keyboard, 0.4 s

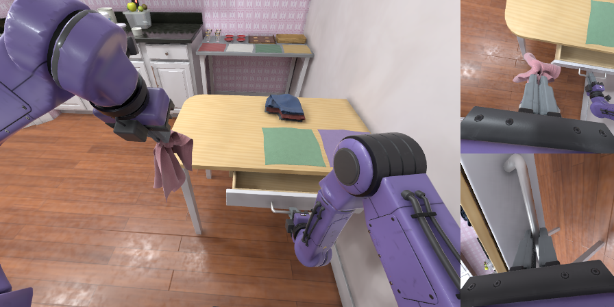R 239 670 350, 7 57 82, -4 82 -56, 12. L -138 242 295, 4 88 47, 100 0 -9, 5. Base. Head 5 45. Camera 1390, 0 71 71, 100 0 0

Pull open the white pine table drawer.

R> a1 s18 x12 L> z2
